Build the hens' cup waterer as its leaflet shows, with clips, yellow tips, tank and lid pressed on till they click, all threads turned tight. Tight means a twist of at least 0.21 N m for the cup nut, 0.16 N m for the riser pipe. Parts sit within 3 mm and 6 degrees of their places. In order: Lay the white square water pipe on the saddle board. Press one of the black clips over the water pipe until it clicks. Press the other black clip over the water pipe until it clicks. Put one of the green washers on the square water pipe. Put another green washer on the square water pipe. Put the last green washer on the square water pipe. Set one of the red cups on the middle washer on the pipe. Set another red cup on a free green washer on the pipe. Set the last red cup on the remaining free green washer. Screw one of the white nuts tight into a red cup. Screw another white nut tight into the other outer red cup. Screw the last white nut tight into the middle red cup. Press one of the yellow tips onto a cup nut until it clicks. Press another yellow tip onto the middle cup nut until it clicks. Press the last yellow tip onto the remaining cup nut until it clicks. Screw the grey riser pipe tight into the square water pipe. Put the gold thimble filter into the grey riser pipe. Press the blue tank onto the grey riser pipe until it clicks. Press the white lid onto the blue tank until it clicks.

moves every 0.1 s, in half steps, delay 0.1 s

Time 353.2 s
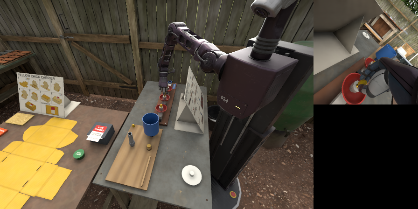C540 R512655468500600500500500400010t513526604i520547605m505550605r492535549l482535544e528552470

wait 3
R498498496
hold
R499500494
hold
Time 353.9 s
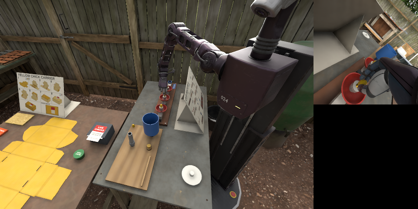C540 R512656468500600500500500400010t513526604i520547605m505550605r492535549l482535544e528552470

hold
hold
Rt500511497i499496499m500495498
R500500500t501515495i499494498m500493497
R500504500i499493498r500501499l500500499
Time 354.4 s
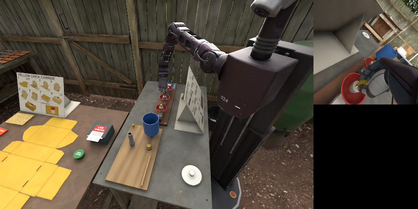C540 R512656468500600500500500400010t513526604i520547606m505550605r492535549l482535544e528552470

R501508498
R500508497m500492497
R500506497
R500506497
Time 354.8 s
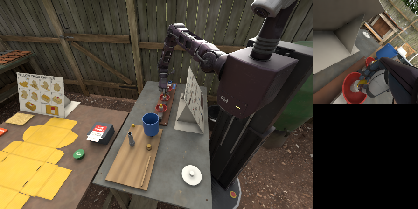C540 R512657468500600500500500400008t513528604i521546606m505550605r492536548l481535543e528553471

R500506497t501516495i498493497m500491496r500500499
R500508497t501518494i497492497m500490495
R501508498t501520492i497491496m499489494
R501510498m499489495
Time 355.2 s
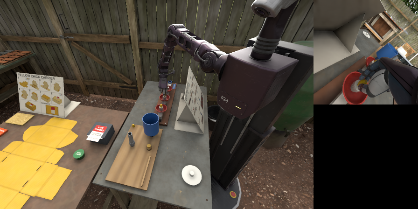C540 R512658468500600500500500400008t513528604i521546605m505550605r492536547l481535543e528554471

R498510499
R498512499t502519493
R500512497
R500514497
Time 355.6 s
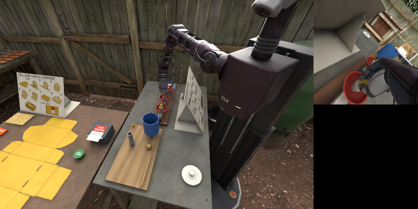C540 R512658468499600500500500400007t513528604i520546605m504550605r492536547l481535543e528555471

R500514497
R500514497
hold
R500508497
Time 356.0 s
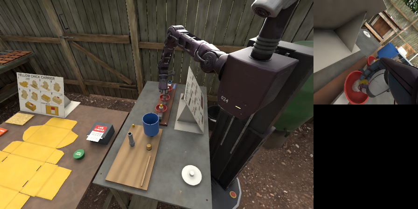C540 R512660468499600500500500400007t513528604i520546605m504550605r492536547l481535543e527556471

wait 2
R500504497t500512496i499495498m500493497
R500500497t500502500i500499500m500499500
Rt500498500i500502500m500502500
Rt500497500i500504500m500504500
Rt500494500i501510500m500507500r500499501l500500501
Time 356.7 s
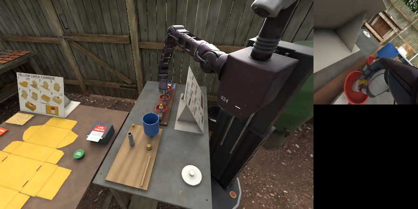C540 R512659468500600500500500400010t513526604i520547606m504551605r492536547l481535543e527556471

Rt500493500i500511499m500507500r500499504l500500502
Rt500497500i499507500m501503500r500499503l501498504
Rr500499506l501497504
Rr500499504l501499504
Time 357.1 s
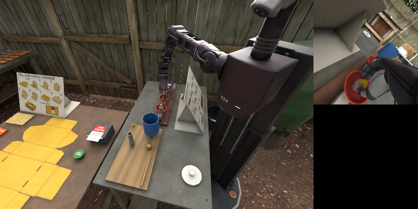C540 R512660468500600500500500400025t513520604i520558605m505558605r492535550l481534545e527556471

R500486497r500499504l500500503
R500466497r500500502
R478462486500496500500
R444476464500490500500
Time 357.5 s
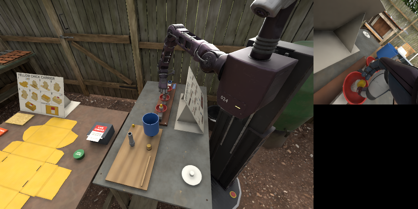C540 R512657468500600500500500400024t513521604i519558605m505557605r492534555l482533549e528553470

R413500448500488497500
R402518440501488496500
R402528430499490494500
R410528420
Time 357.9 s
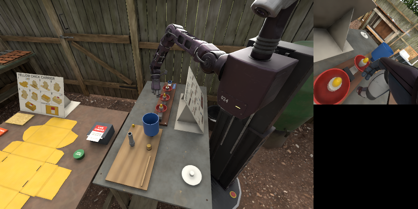C540 R497656459501600500508500400024t513521604i519558605m505557605r492534555l482533550e524556469

R416524413500504497500
R422520407500510500500
R428520404500512503500
R430520401501512506500
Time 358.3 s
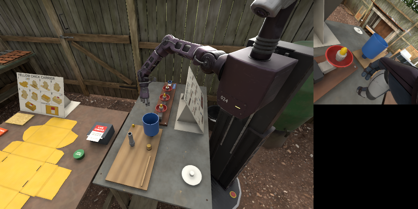C540 R480661442504600500507499400024t513521604i519558605m505557605r492534555l482533550e519570467

R431522399501510506500
R433524403501508506500
R442530412
R455534430
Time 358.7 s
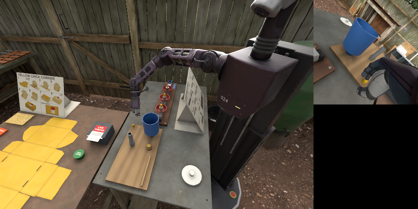C540 R465666422502600500500500400024t513521604i519558605m505557605r492534555l482533550e515586461

R471536452
R487534477
R498524493
R503510500500500503500
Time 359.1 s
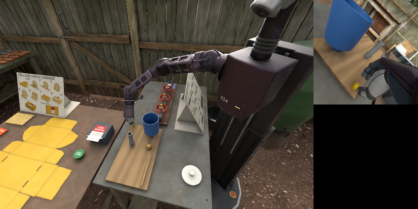C540 R458673412501600500500500400024t513521604i519558605m505557605r492534555l482533550e510597451

R503502500
hold
hold
hold
hold
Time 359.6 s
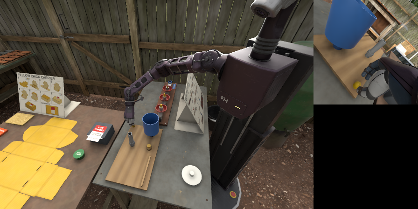C540 R458675412500600500500500400024t513521604i519558605m505557605r492534555l482533550e510598451

R503498500
R502498501
hold
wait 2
R502516497
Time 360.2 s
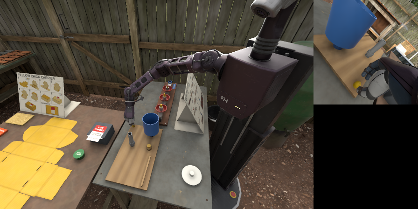C540 R458675412500600500500500400024t513521604i519558605m505557605r492534555l482533550e510598451

R504532495
R504534495
R502522497
R504510498
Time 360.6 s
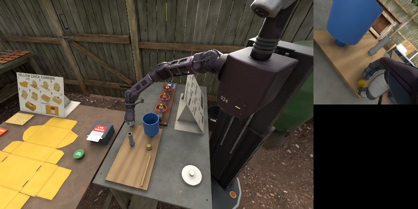C540 R458680411500600500500500400024t513521604i519558605m505557605r492534555l482533550e510601448

R503502500
hold
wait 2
Rt500504500i500495500m500496500
hold
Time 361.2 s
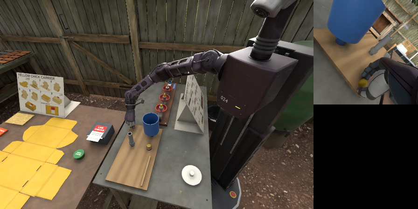C540 R458681411500600500500500400024t513521604i519558605m505557605r492534555l482533550e510602447

Ri500495500m500496501
Rt500503501i500495500m500496501
Rt500503500i500495500m500495500
Rt500504500i500494500m500494500
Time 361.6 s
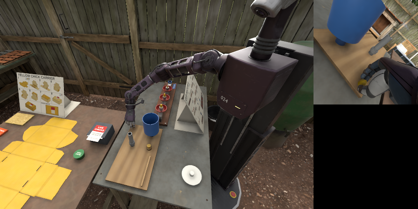C540 R458681411500600500500500400014t513525605i520551606m505552606r492534555l482533550e510602447

Rt499500500i500494500m500499500
Rt500503499i500499499m500498499
Rt500508498i500498499m500496498r500500499
Rt501511497m500495498r500500497l501500498
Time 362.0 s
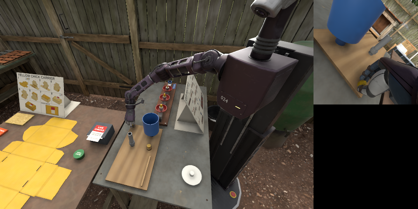C540 R458681411500600500500500400012t513525605i520548606m506550606r492534555l482533550e510602447

Rt501508498m500496498
Ri499497499
Rt500507498r500500498l500500498
R503486500500496500500r500500498
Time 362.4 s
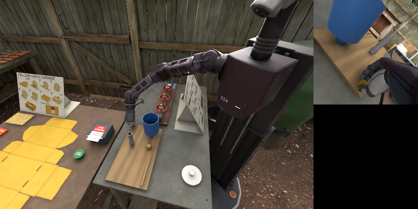C540 R458681411500600500500500400010t514526605i520548606m506550606r492534552l482533548e510602447

R508466503500492500500r500500498l500500498
R521446519502482501500r500501498l500501498
R544440541502466501500
R562442558500454503500t500508498m499495498
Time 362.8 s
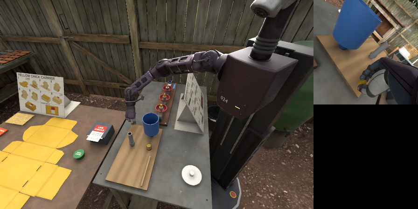C540 R461673414499600501509501400010t513526604i520548606m506550606r492534550l482534545e511598451

R567448564499448502500t500509498i499496499r499501499l500501499
R568454565500446503500i499496498r499501498
R568458565502444504500l500501499
R570460569501444506500t500509497l500500499
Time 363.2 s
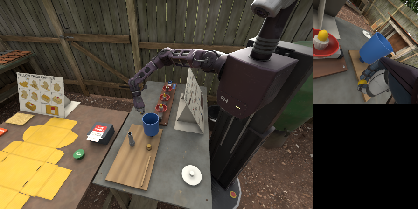C540 R474664427496600500544502410010t513527605i520548605m505550606r491535548l482535544e515585461

R569462574501444506500r500501499l500500499
R570464579504446505500
R572464586505444504500
R572466593506444499500
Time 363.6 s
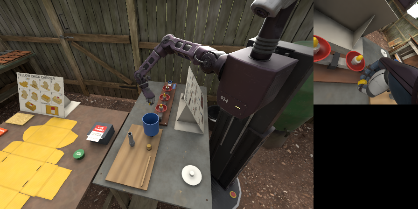C540 R488656443492600500575506434010t513527604i520548605m505550606r491536547l481535543e519568467

R568468598505444496500
R564472600505444494500e518454503
R559478601503444492500
R553484599505446491500
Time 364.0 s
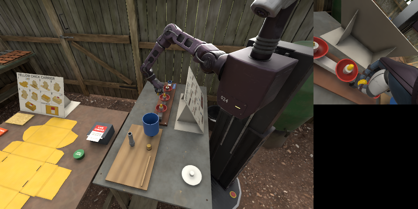C540 R502650463494600500594506468010t513527604i520548605m505550606r491536547l481535543e523555467

R548488598505446491500
R544492597503446492500
R544496597502446494500
R542506593501448496500
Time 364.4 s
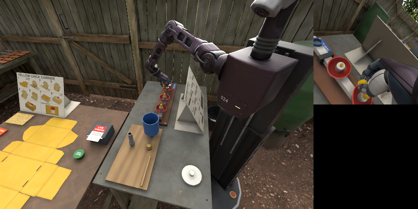C540 R512648484499600500600501505010t513527604i520548605m505550606r491536547l481535543e524550468

R536518581502456497500
R524528557503470500500
R512532530503482500500
R504524508
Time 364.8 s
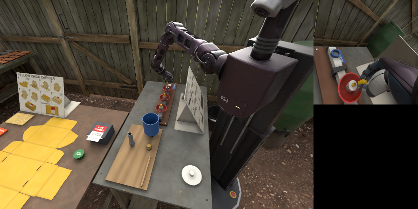C540 R518652498500600500595500531010t513527604i520548605m505550606r491536547l481535543e525551468

R501512498500496500500
hold
hold
hold
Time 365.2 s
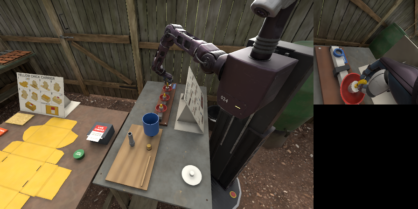C540 R518655499500600500594499534010t513527604i520548605m505550606r491536547l481535543e524554468

hold
hold
R500500497
hold
hold
R500498497
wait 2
R500500497t500514496i499494498m500492496
R498504499t500520493i498491497m500489495
R497508500
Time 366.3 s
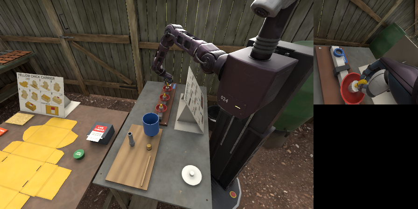C540 R518655499500600500594500534010t513527604i520548605m505550606r491536547l481535543e524554468

R498510499i498490496m499488494
R498510499t501520492
R500508497
R501506498
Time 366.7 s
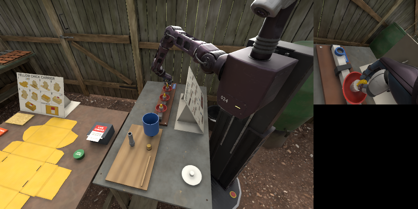C540 R518657499500600500594499534009t513527604i519547605m505550605r491536547l481535543e523556468

R500506497
R500506497
R500508497
R500510497
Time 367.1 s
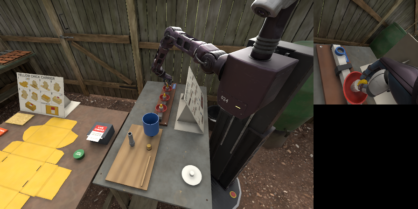C540 R518658499500600501594499534008t513528604i519547605m505550605r491536547l481535543e523557468

R500510497
R500512497
R500512497
R498514496
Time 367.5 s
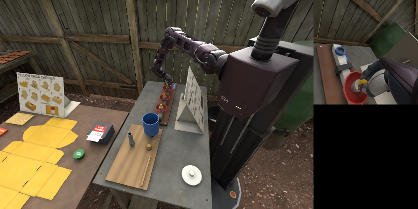C540 R518658499500600501594499534008t513527604i519547605m505550605r491536547l481535543e523558469

R498514496i499492497m500490496
R498514496
R500512497
hold
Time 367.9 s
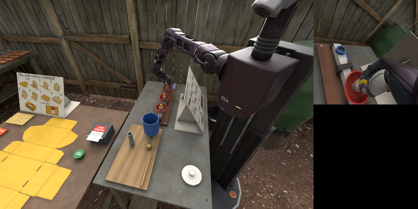C540 R518659499501600501594499534008t513528604i520547605m505550605r491536547l481535543e523559469

R500508497
hold
Rt501519493
R500506497t500509497i499496498m500495498
R500500497t500499500i500501500m500500501
R500498497t500498500i500502500m500502500
Rt500496500i500504500m500504500
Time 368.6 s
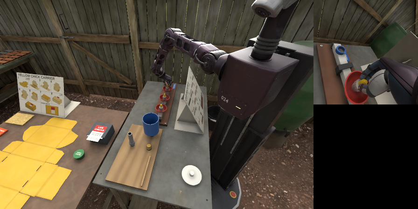C540 R518659499500600500594499534010t513527604i520548605m505550605r491536547l481535543e523559469

Rt500494500i500509500m500507499r500499502l500499502
Ri500509500m500507500l501498503
Rt500498500i500506500m500504500r500498505l501499504
Rm500501500r500500504
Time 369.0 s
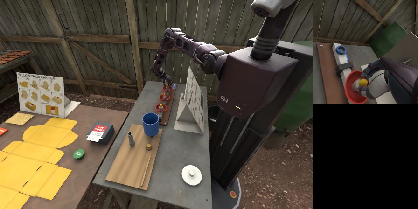C540 R517659499500600500594500534023t513521604i520556605m505557605r491535549l482534545e523558469

Rm500499500r500500503l500500502
R500496497r500500502
R500484497l500500501
R501468498r500500502l500500501
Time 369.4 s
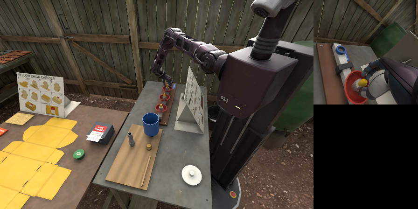C540 R517659499500600500594499534024t513521604i520558605m505558605r491535553l482533548e523558469

R501448498l500500501
R501438498r500500501l500500501
R500442497r500499501
R500458497l501500501
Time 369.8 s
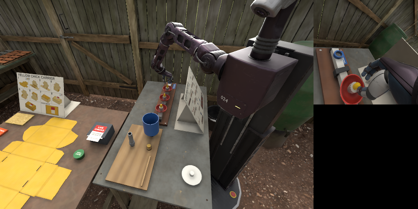C540 R517650499500600501594500534024t513521604i520558605m505558605r491535555l481533549e525550468

R500478497
R500492497
hold
hold
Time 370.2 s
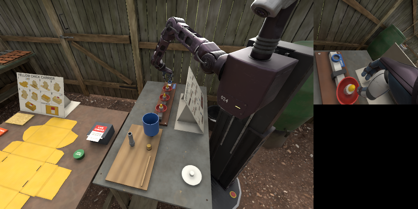C540 R517644499500600500594500534024t513521604i520558605m505558605r491534555l482533550e526545467

B499500500
B491497500
B478493499
R505500504 B464488499
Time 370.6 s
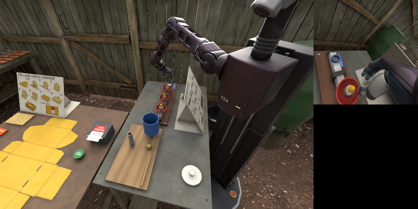C540 R518644500501600501594499534024t513521604i520558605m505558605r491534555l482533550e527545468

B454485499
B447482499
B445482498
B448483498
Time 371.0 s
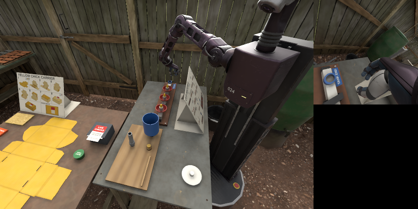C540 R533644519500600500594500534024t513521604i520558605m505558605r491534555l482533550e539546483

B455485499
B466489500
B480494500
hold
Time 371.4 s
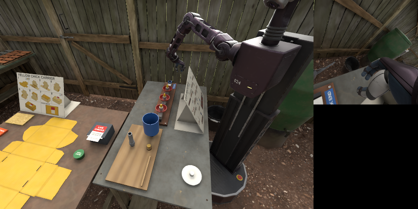C540 R545645534500600500594500533024t513521604i520558605m505558605r491534555l482533550e552545500

hold
hold
hold
hold
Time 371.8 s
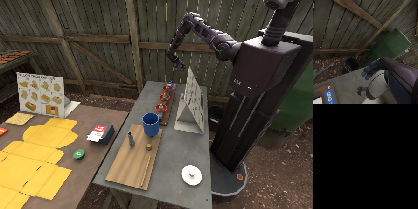C540 R545644533501600501594499533024t513521604i520558605m505558605r491534555l482533550e553545501

hold
hold
hold
R498486493500508500500t500493500i500507500m500507500
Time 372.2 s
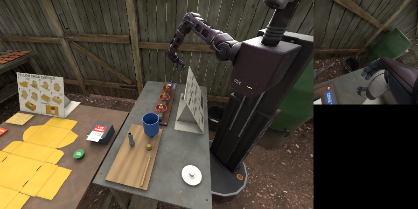C540 R545644533500600500594500533024t513521604i520558605m505558605r491534555l482533550e553545501

R497474488500520500500
R492470471500534500500
R487476452500544500500
R482488441499550502500
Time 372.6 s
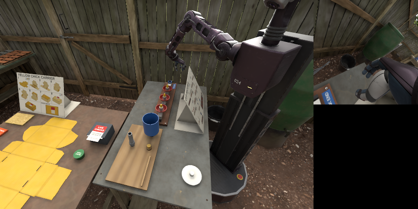C540 R544640530500600500599500517037t513515604i520564605m505564605r491534555l482533550e554543501

R481498440499554502500
R482506441499554502500
R481508443499554502500
R483508444497554500500
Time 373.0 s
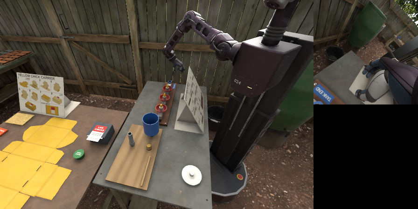C540 R540640518499600500598501479038t513514604i520565605m505565605r491534555l482533550e554544501

R482506445496554502500
R477504447498554503500
R476502449498554503500
R476502449498554503500
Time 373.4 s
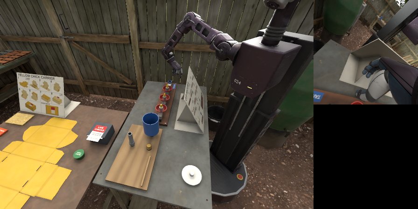C540 R536641507498600499583501444038t513514604i520565605m505565605r491534555l482533550e554546501

R476502449498554503500
R476500449496554505500
R475498450495556504500
R475498450495554504500
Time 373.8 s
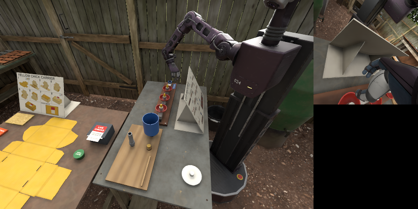C540 R531641497495600499555502416038t513514604i520565605m505565605r491534555l482533550e555545502

R475500448494554505500
R473498446494554505500
R473498444494554505500
R471498442494554505500
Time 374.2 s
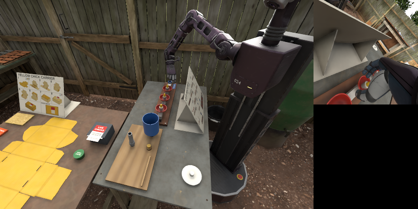C540 R525641486492600497519499402038t513514604i520565605m505565605r491534555l482533550e557543502

R469498438494554505500
R466498433492554507500
R462498428491552505500
R458498420491552505500
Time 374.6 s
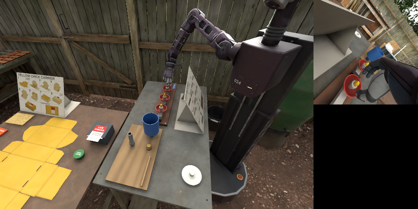C540 R518641474487599496480494402038t513514604i520565605m505565605r491534555l482533550e560542504

R451498409491554505500
R445496397492550504500
R438496387493542502500
R432494382494532501500
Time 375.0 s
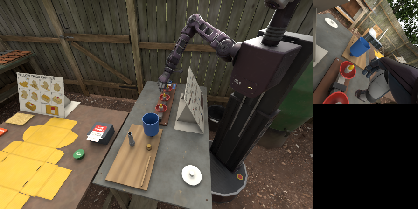C540 R508641455484599496447488416038t513514604i520565605m505565605r491534555l482533550e561550506

R430494381497524498500
R430494381499518494500
R432494382500512493500
R432492382502508491500
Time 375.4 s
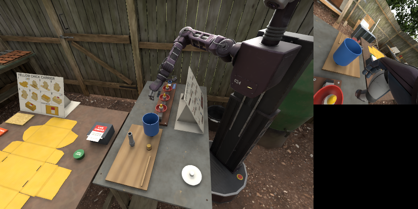C540 R494640431487599496433489427038t513514604i520565605m505565605r491534555l482533550e548567502

R430492381502506491500e425590417
R430494381502506491500
R429492379503506492500
R430494381503506492500
